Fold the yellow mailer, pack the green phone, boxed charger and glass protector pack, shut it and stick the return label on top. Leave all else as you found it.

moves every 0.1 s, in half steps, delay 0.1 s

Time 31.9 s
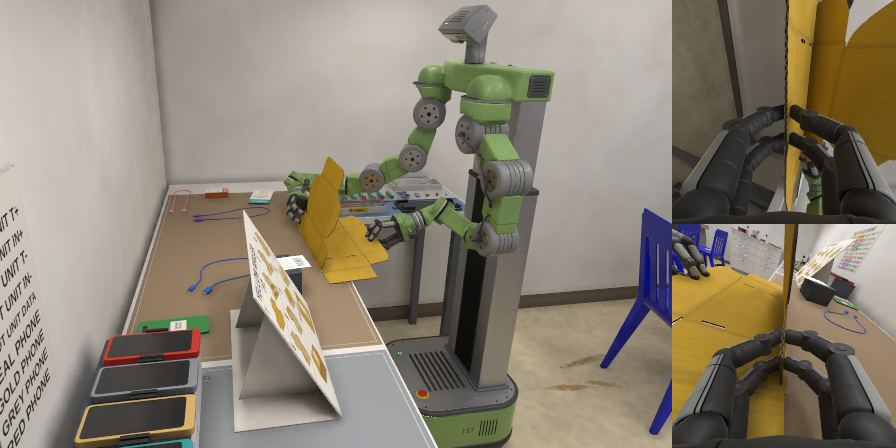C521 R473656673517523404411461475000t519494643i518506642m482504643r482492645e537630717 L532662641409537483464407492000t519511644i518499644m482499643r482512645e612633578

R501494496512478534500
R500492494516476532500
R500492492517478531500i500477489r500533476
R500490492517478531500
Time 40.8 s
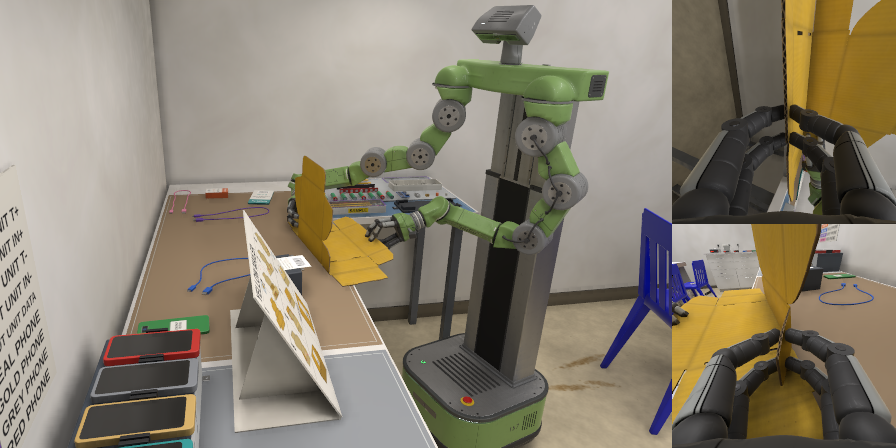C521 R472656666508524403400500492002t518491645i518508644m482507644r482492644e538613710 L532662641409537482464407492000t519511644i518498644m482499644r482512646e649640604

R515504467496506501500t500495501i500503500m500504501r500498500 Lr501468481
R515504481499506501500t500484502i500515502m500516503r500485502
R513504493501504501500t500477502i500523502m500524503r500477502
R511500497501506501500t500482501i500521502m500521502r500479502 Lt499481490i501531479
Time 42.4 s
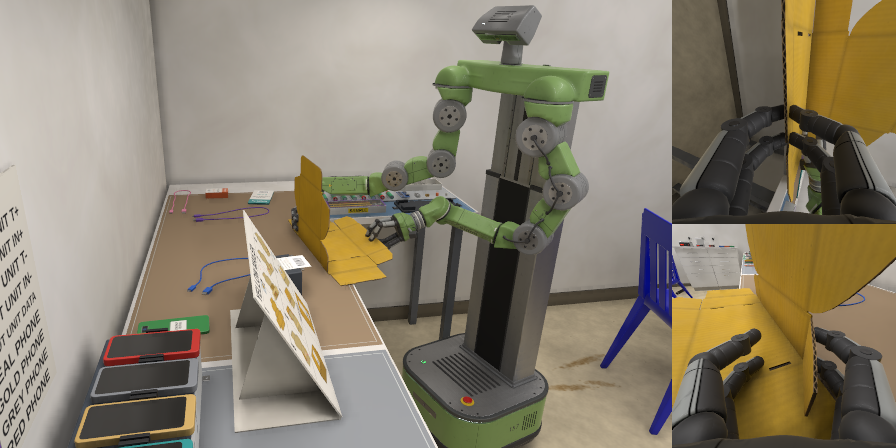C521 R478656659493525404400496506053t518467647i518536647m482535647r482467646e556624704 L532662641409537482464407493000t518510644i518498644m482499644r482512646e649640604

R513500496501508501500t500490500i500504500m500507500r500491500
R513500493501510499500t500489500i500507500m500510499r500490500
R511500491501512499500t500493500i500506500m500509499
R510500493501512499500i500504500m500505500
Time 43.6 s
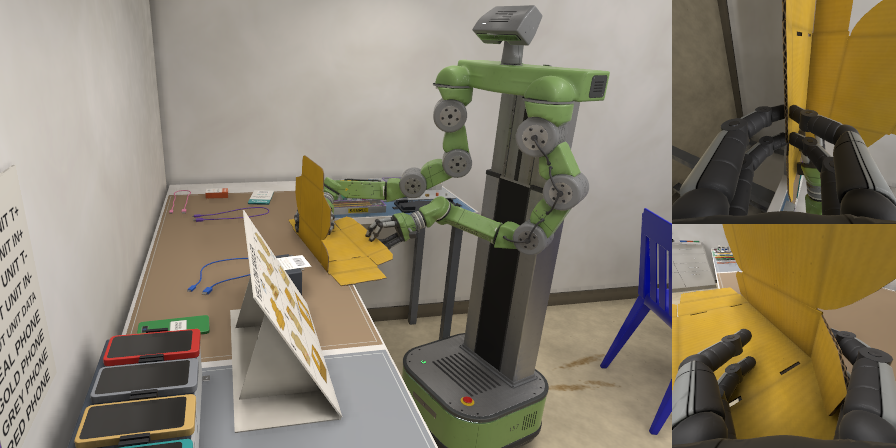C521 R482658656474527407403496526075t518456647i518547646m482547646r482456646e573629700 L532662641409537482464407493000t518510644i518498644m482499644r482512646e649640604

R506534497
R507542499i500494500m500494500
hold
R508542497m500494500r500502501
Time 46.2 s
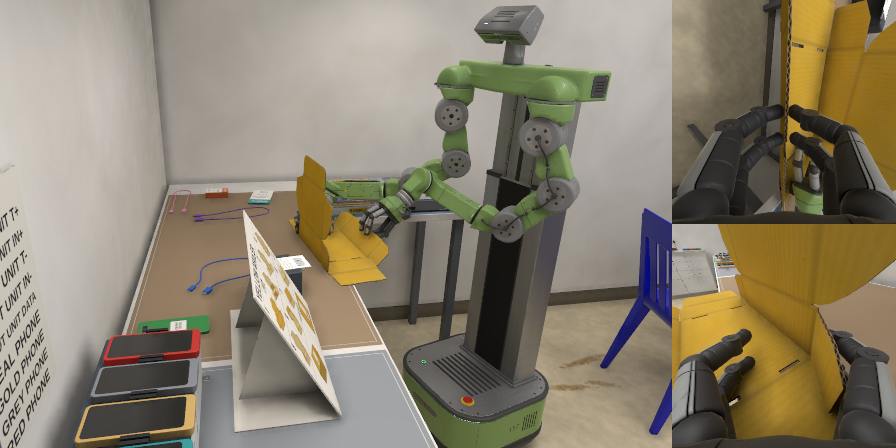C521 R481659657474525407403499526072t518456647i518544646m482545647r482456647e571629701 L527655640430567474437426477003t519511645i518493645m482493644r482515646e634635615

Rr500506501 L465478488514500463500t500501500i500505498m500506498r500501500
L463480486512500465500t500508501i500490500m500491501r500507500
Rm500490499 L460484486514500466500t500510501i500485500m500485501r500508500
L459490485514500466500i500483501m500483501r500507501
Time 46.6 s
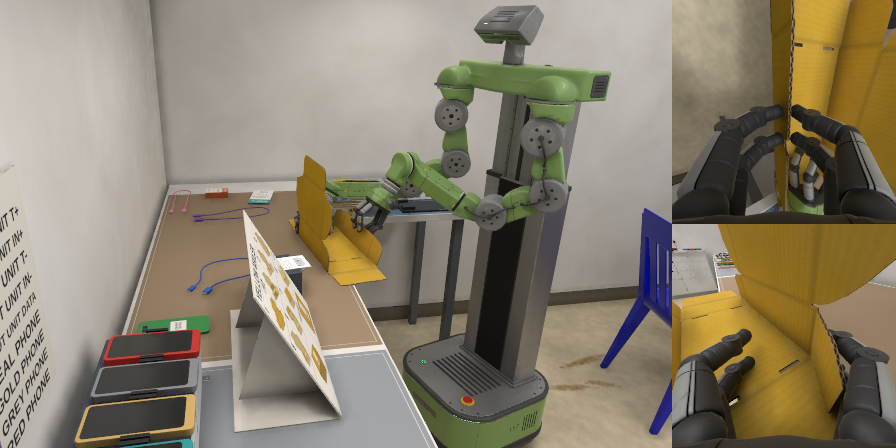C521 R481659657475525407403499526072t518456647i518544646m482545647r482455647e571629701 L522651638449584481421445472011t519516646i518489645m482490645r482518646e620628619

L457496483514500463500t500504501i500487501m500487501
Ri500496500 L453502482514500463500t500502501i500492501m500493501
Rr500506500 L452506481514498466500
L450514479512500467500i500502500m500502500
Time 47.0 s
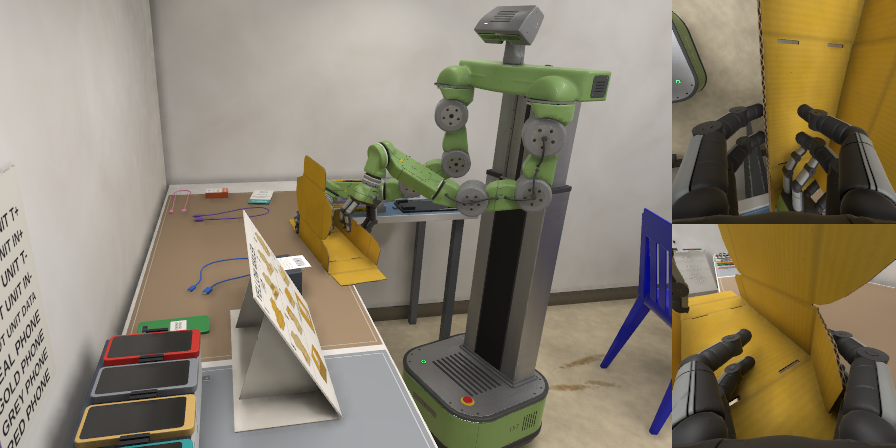C521 R481659657474525407403499526072t518456647i518544646m482545646r482455647e571629701 L515650636471595489411469468037t519522647i518470646m482470647r482523647e604617621

Rm500489499 L450522479511500469500i500505500m500505499
L452530481510500473500i500507500m500507499
Rm500489500r500507501 L459534482510500479500i500508501m500508500
L472526486507500487500i500509500m500510500
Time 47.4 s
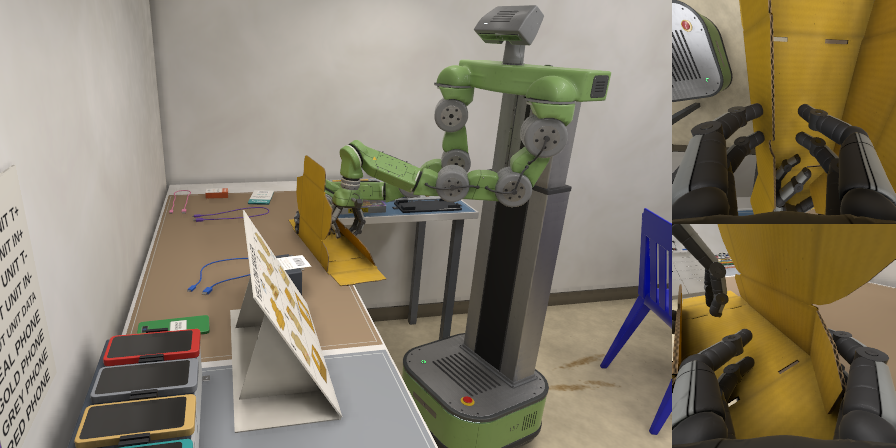C521 R481659657474525407404499526070t518458647i518544646m482544646r482455646e571629701 L507653633491600496406491466039t519523647i518468646m482468646r482523647e587606620

Rm500491500 Li500515500m500515499
Rt500495499r500508501 L489526492499498501500i500519499m500519498
Rt500494499 Li500521498m500522498
Rt500493499 Li500524497m500524497
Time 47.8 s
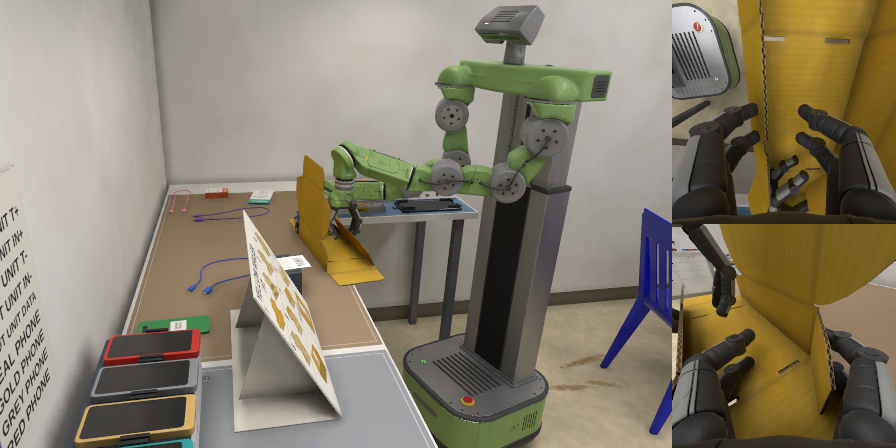C521 R481659657474524407404499527067t518460647i518544646m482543646r482455646e570629701 L506653632496600499406496466042t519523647i518464648m482464647r482523647e582601619

Rt500492499m500492500 Li500525496m500526496
Rt500491499i500497501 L490524493i500526496m500527495
Rt500491499r500508502 L499508499497498509500i500526495m500527494
Rt500491499 L513484504494498514500t500498500i500516497m500517497r500498500
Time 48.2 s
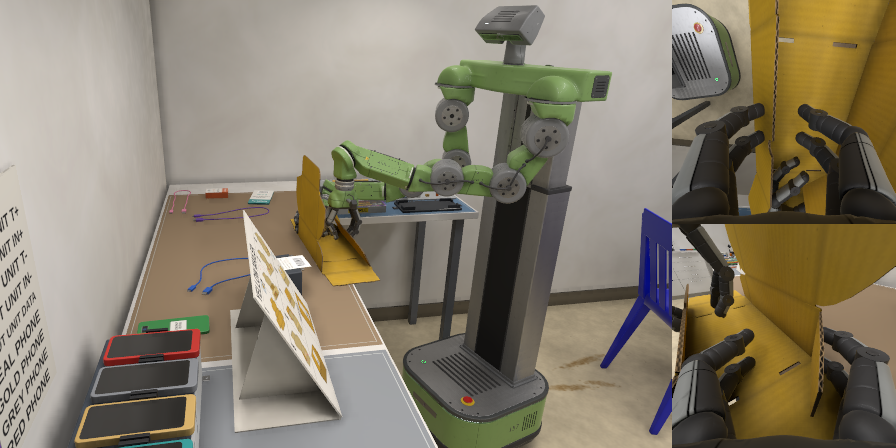C521 R481659657473525407404499527070t518459647i518545646m482543646r482456646e571629701 L506653632496600499406496467035t519523647i518471647m482470647r482523647e582602619

Rt500492499i500495500 L528456511495498517500t500492500i500502499m500503499r500493500
Rm500493501r500507501 L538434515496498513500t500491500i500499500m500500499r500491500
Rt500503501 L544438509503492503500t500495498i500507498m500508498r500492497
Rt500505501 L541452498510484496500i500512497r500495497
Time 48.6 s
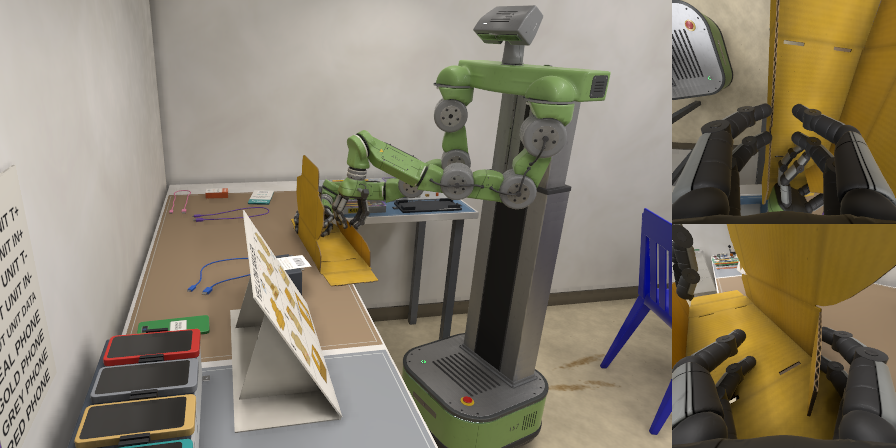C521 R481659657474525407404499527080t518450646i518545647m482543647r482457647e571629701 L513643635487599496407486465021t519515647i518478647m482478646r482516647e591604620

Rt500505500i500494499m500493500r500506500 L531474488517476491500t500496498i500514497m500513498r500493497
Rt500503500 L522492483521472490500t500502501i500497502m500497502r500504502
Rr500505500 L518502479523470488500t500499501i500499502m500499502r500500502
L517504477523470488500t500498501i500499502m500501501r500500502
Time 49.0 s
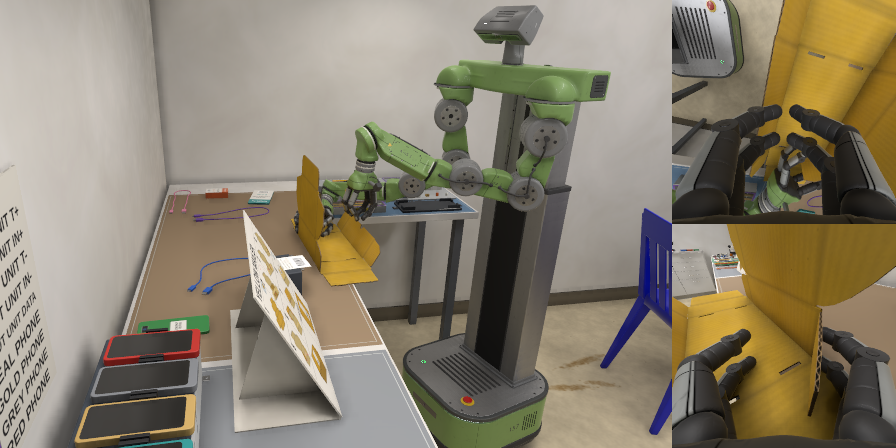C521 R481659657473525407404499527074t518456647i518545647m482543647r482457647e571629701 L519638633491599506414495449010t519514646i518488645m482486646r482513645e596600617

Ri500493500 L515504479523470488500m500504501
L515504479524470490500t500491497i500514495m500514495r500487495
Rm500494500r500505500 L515502479524470490500t500501500i500500501m500500501r500500501
L517502480524470490500t500502501i500498501m500498501r500502501
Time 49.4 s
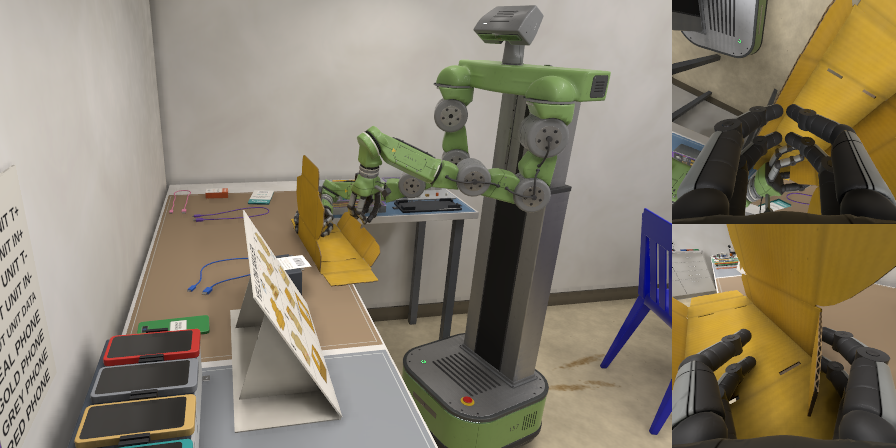C521 R481659657473525407404499527073t518456647i518545646m482543647r482457647e571629701 L523638629495598520427510432000t519508645i518494645m482493645r482507644e599598612

L517502480521470490500t500503502r500504502
Ri500492500 L517502480521470490500t500500501
Rm500494500r500504501 L515502479521470490500
L517504477524470490500
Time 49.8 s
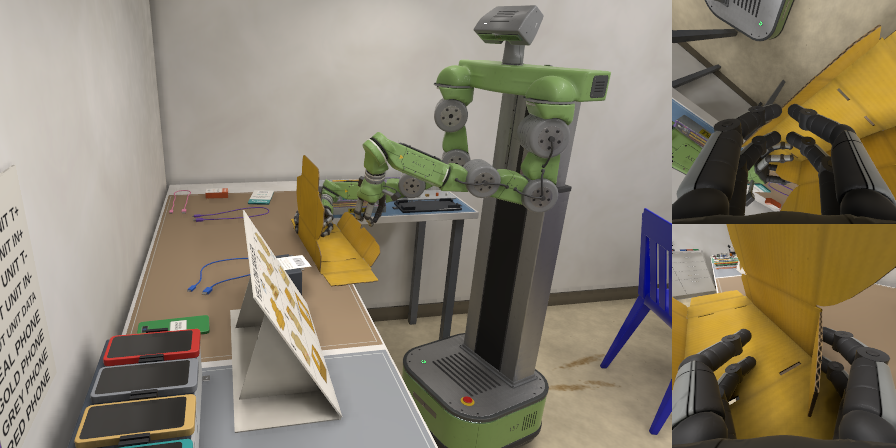C521 R481659657473525407404499527073t518456647i518545647m482543647r482457646e571629701 L527637626495594534444526421006t519511647i518489647m482489647r482511647e604598607

L517504477524470490500
Ri500492500 L515504476523470491500
Rm500495500 L514504474521472490500
L512506473523472488500
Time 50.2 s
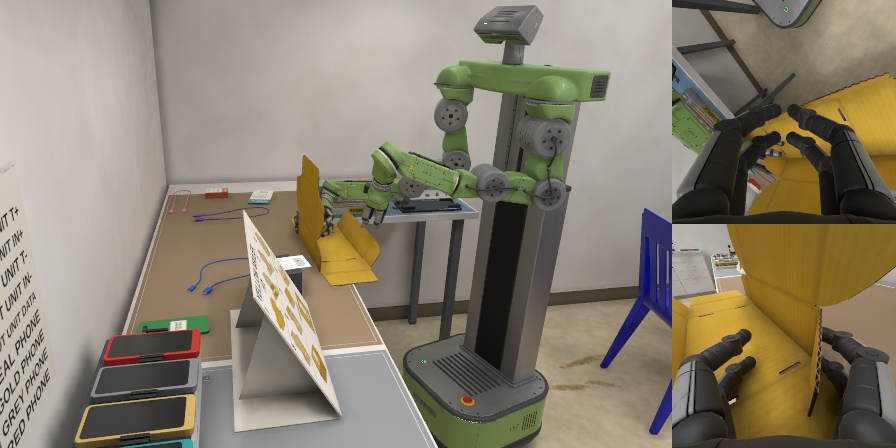C521 R481659657473525407404499527073t518456647i518545647m482543647r482457647e571629701 L531638621492588547464542416005t519511647i518489647m482489647r482511647e609600603

Ri500491500 L512506473524470490500
L514506474523470491500
Rr500503500 L514506474521470490500
Rm500495500 L514504474521470490500
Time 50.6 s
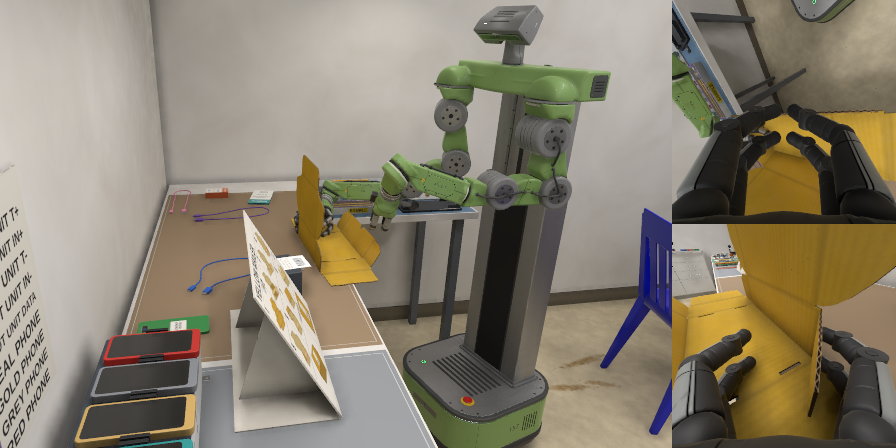C521 R481659657473525407404499527073t518456647i518545647m482543646r482457647e571629701 L534638617487581557482555418005t519511647i518489647m482489647r482511647e614604600

L514504474523470491500
Ri500490499r500503501 L514506474523472491500
L514506474523472491500
Rm500496500 L514506474523470491500
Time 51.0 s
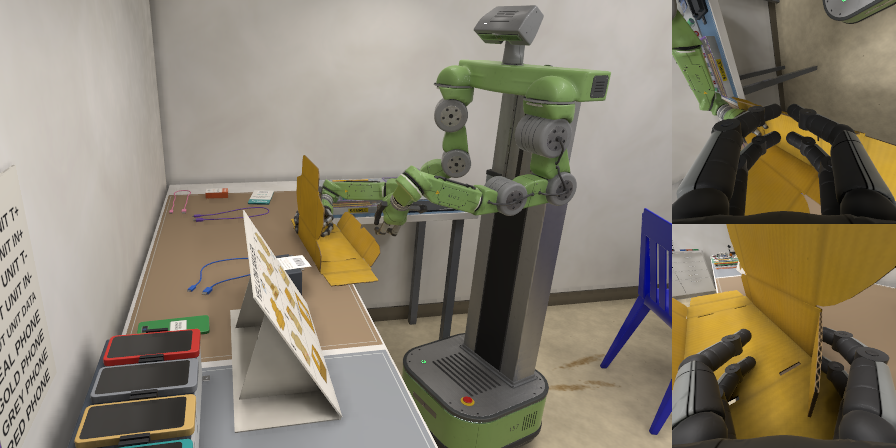C521 R481659657473525407404499528073t518456647i518545647m482543646r482456646e571629701 L538638612478571566505569428005t519511647i518489647m482489647r482511647e620608598

L515506476524470490500
Rm500496501r500503501 L515504476523470488500
L510504482515480493500
hold
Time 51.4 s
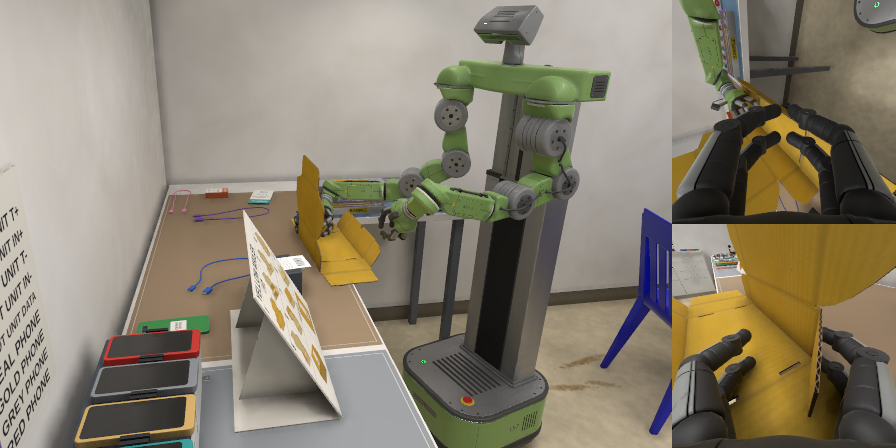C521 R481659657473525407404499527073t518456647i518545646m482544646r482457646e571629701 L541638607469563571523577441005t519511647i518489647m482489647r482511647e627611599

Rr500502501 L496504499501498499500
Ri500489500
Rm500496500
Rr500502501e508506497 L508530491507504504500e503528497
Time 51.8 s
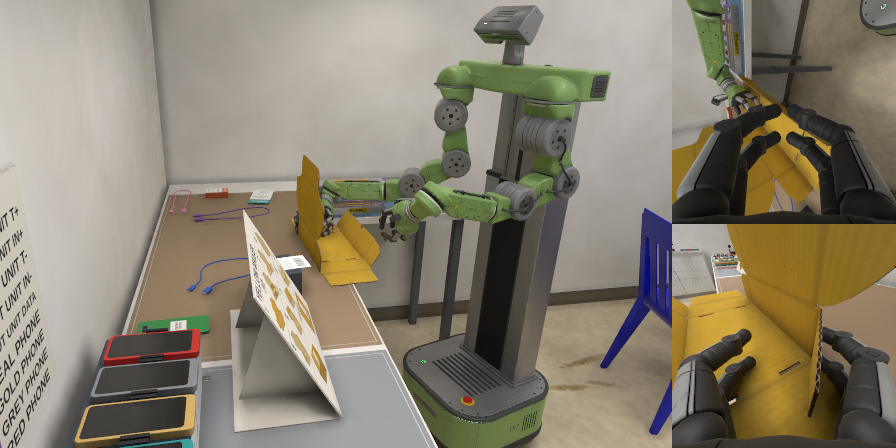C521 R481659657473525407404499527073t518456647i518545646m482544647r482457646e571629701 L541639606466561571526579444005t519511647i518489647m482489647r482511647e628612599

L524568481517510508500
Rr500502501 L514590480523512508500
L484584485523510508500
Rr500501501 L452560489514506506500
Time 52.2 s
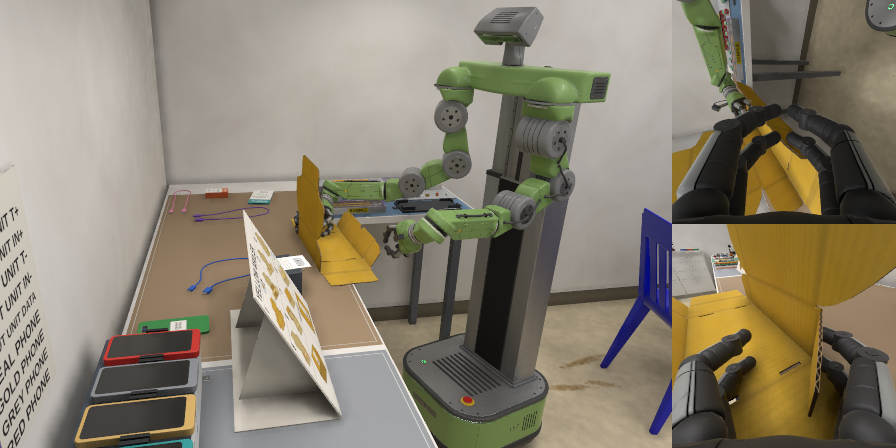C521 R481659657473525407404499527073t518456647i518545647m482544647r482457647e571629701 L544651604468551580518586453005t519511647i518489647m482489647r482511647e628618597

Ri500488499 L433530488506504503500
L422508491500504500500
L419504497499504499500
Rr500501501 L418502504497504500500
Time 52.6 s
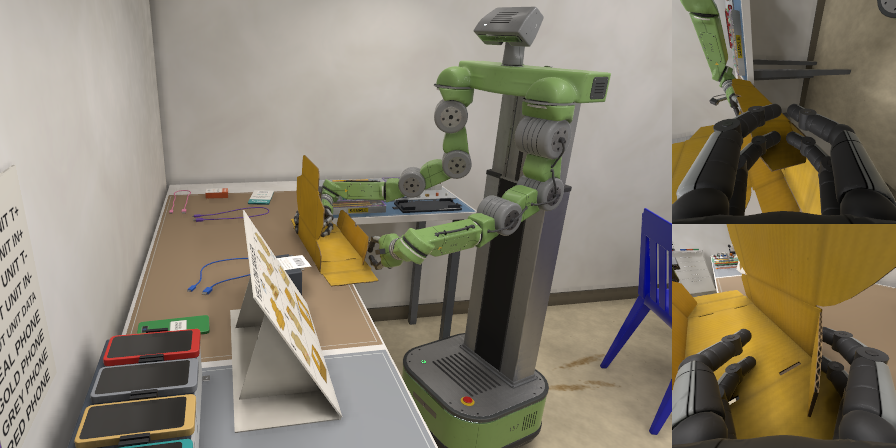C521 R481659657473525407404499527073t518456647i518545647m482544647r482457647e571629701 L531656602471546584515589457005t519511647i518489647m482489647r482511647e616620590

L418502507497504500500
Rr500500501 L419502511497506500500
L424502518
Rm500497499 L438504535499502499500
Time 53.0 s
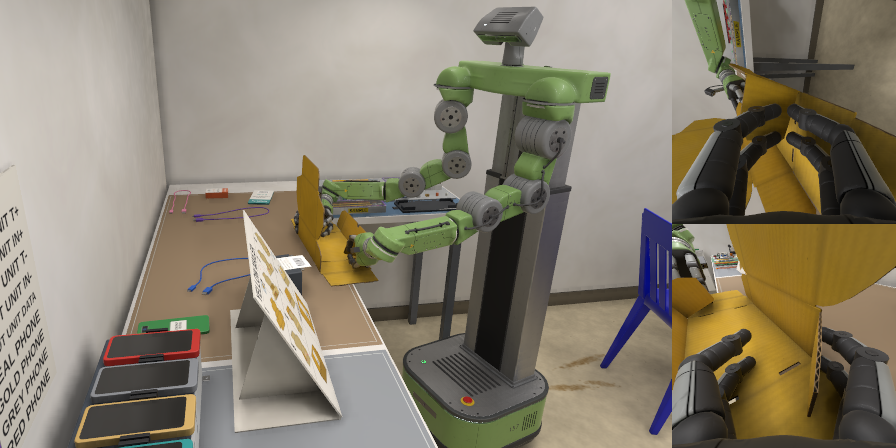C521 R481659657473525407404499527073t518456647i518544647m482544647r482456647e571629701 L515657604475546585513589455005t519511647i518489647m482490646r482511647e600616585

L457506556
L484508568
L508506569i500498501
Rm500498500 L527504558
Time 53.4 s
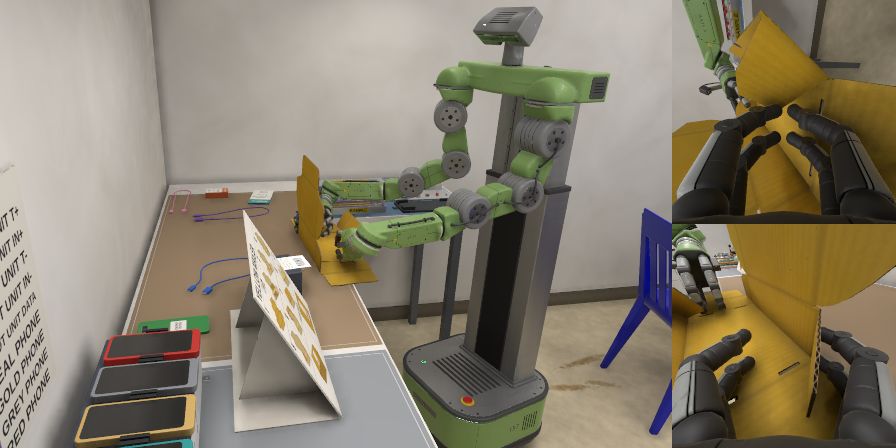C521 R481659657474525407404499527072t518456647i518544646m482543646r482456646e571629701 L508658615476547585513588455005t519511647i518490646m482489647r482511647e593615588

Rm500498501r500501501 L539502541
L531502522
L516500510i500501500
Lt501495498
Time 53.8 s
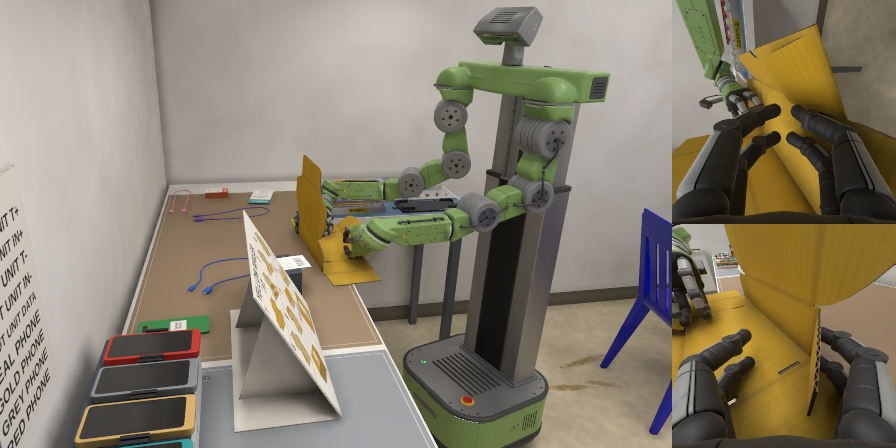C521 R481659657474525407404499526072t518456647i518543646m482543647r482455646e571629701 L515658623475548584513588454010t518515648i518489647m482489647r482511647e602619594

Rm500499500 Lt501494498
L499500499t501493497
Rr500503502 L479500476501496499500
Ri500491500 L451496444501492499500t502492497
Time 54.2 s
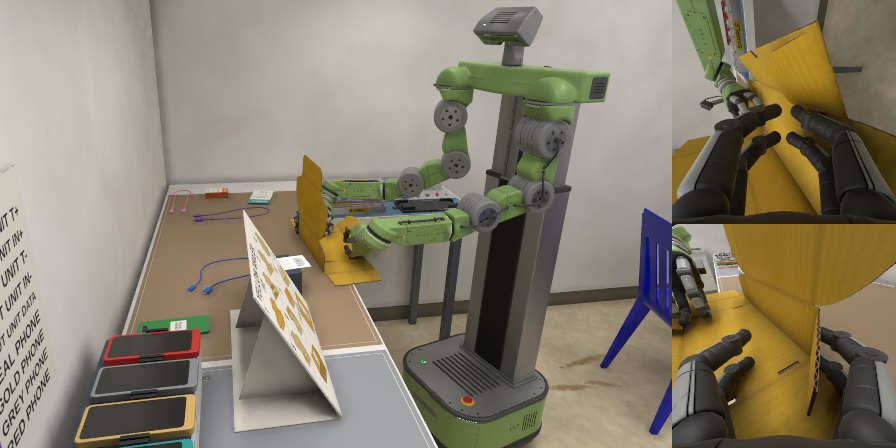C521 R481659657475525407403499526071t518456647i518543647m482543647r482455646e570629701 L514658622475547585513588454008t518514647i518489647m482489647r482511647e602619594

L438490414500484500500
Rm500499500r500502501 L441484403499476499500t500501500
L464482397494470497500t499503501
Ri500491499 L486478394493468496500
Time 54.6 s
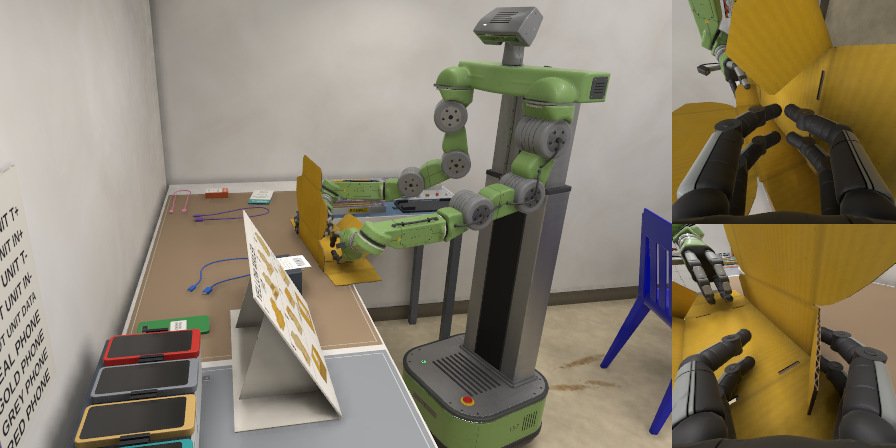C521 R481659657475525407403499526072t518456647i518543647m482543647r482455647e571629701 L503655606466547581519588456003t519508645i518490647m482489647r482511647e595615587

Rm500500499r500503501 L503476391493468496500t500502501
L509478394493468496500
Ri500491499 L496484415491468494500
L477492444489466489500
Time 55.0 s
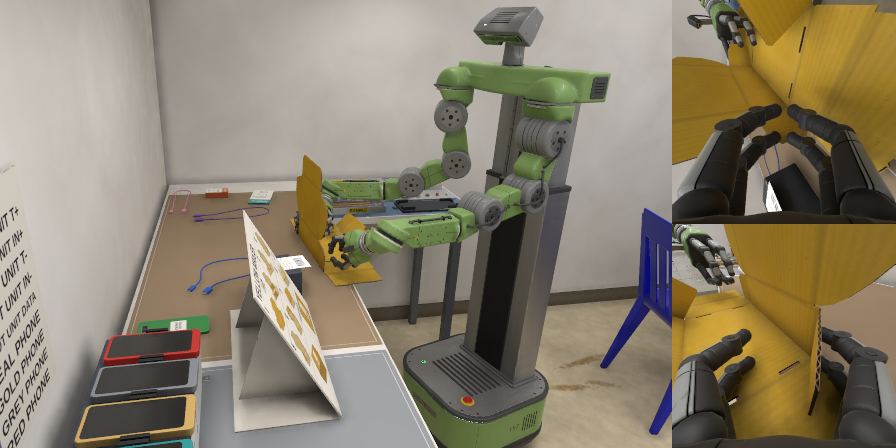C521 R481659657475525407403499526072t518456647i518544647m482544646r482456646e570629701 L503650584450552569531585458005t519511646i518490647m482489647r482511647e599614581

L449498467487468487500
L429504478487470487500
Rm500500501 L417514502490476490500
L415524529493486493500
